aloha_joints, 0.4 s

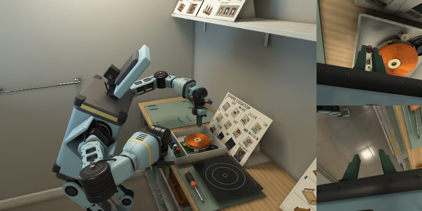R joints 150 73 -113 134 -76 90 -33, 352 -309 151, -1 1 -100, 100 5 -1, 44. L joints 128 36 -106 82 100 -83 63, 584 230 101, 0 1 -100, 31 -95 0, 14. Torso joints 409. Base. Camera 395 -1115 855, -5 91 -42, 100 3 -4
[2.239, 0.622, -1.848, 1.436, 1.754, -1.445, 1.091, 0.13, 2.623, 1.271, -1.975, 2.344, -1.323, 1.566, -0.579, 0.40, 0.409, 0.000, 0.000, 0.000]

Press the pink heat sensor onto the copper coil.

[2.222, 0.455, -1.821, 1.458, 1.761, -1.431, 1.278, 0.00, 2.620, 1.271, -1.977, 2.344, -1.326, 1.563, -0.579, 0.40, 0.411, 0.000, 0.000, 0.000]
